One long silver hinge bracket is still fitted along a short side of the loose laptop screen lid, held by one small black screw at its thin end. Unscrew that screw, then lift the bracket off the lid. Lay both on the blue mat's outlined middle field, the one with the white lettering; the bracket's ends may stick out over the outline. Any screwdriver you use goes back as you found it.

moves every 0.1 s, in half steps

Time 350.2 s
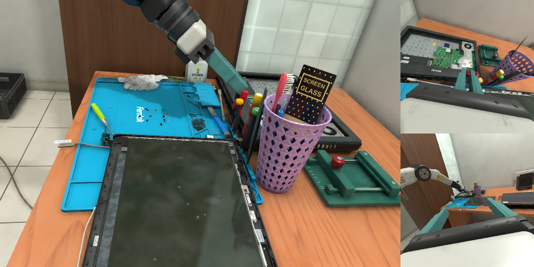C533 R365522274583507555555499417110e280435255 L526561389577563493498491400011e394482381

L493498496505500496500
L495498497504500498500
hold
L496498500
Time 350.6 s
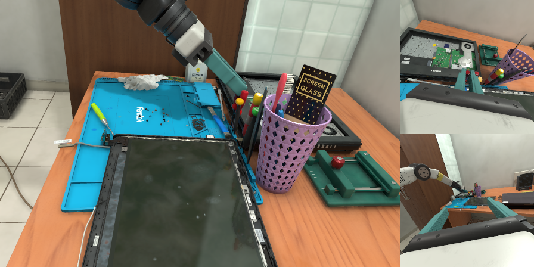C533 R366522274583507555555499417110e280435255 L526561389578562494497493400011e394480381

hold
hold
hold
L496498500501500498510
L496498500501500498505
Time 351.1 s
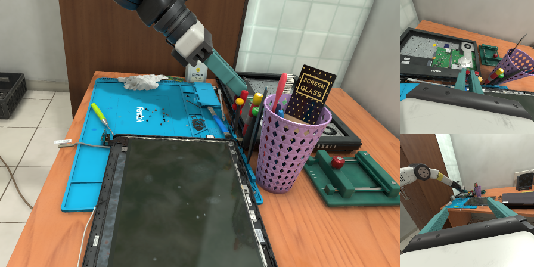C533 R365522274583507555555499417110e280435255 L526561389578562494497494400011e394480381

hold
hold
hold
hold
